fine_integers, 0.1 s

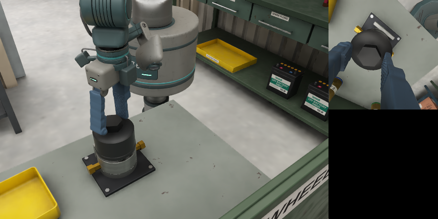R 568 150 155, -1 0 -100, -98 21 1, 60. Base. Camera 998 423 567, -73 -28 -62, -36 93 1
56775,14988,15487,19742,-24374,-58,6029,0,0,0

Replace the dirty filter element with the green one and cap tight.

57238,15539,15451,16388,-26735,-64,6029,4,-1,-1
